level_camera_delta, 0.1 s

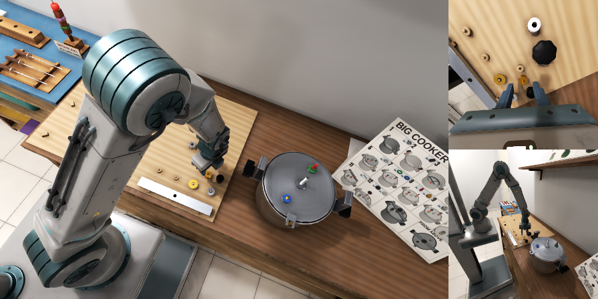R 32 771 327, 0 100 0, 71 0 70, 41. Base. Camera 1626, 10 88 46, 99 -11 0

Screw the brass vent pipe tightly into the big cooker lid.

R501508499
